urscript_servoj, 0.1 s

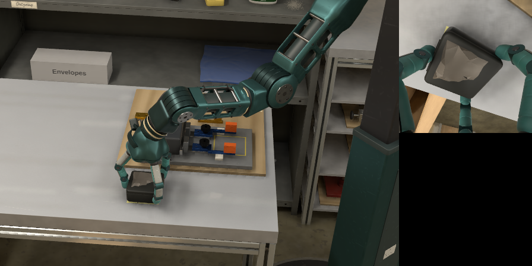R joints -86 38 66 -25 -72 -140, 165 551 927, 0 0 -100, -68 -73 0, 90, tips 0 -53 153, 47 27 152, -46 26 152. Torso joints 745. Base. Camera -881 1231 1925, 65 -51 -56, -60 -80 3
servoj([-1.4948, 0.6610, 1.1433, -0.4301, -1.2513, -2.4508])
rq_move(100)
set_thumb([0.000, -0.053, 0.153])
set_index([0.047, 0.027, 0.152])
set_middle([-0.046, 0.026, 0.152])
set_torso([0.745])
set_base([0.000, 0.000, 0.0000])

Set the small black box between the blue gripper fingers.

servoj([-1.4999, 0.6708, 1.2154, -0.4317, -1.3264, -2.4842])
rq_move(126)
set_thumb([0.000, -0.045, 0.152])
set_index([0.033, 0.020, 0.151])
set_middle([-0.031, 0.018, 0.150])
set_base([0.000, 0.000, 0.0005])
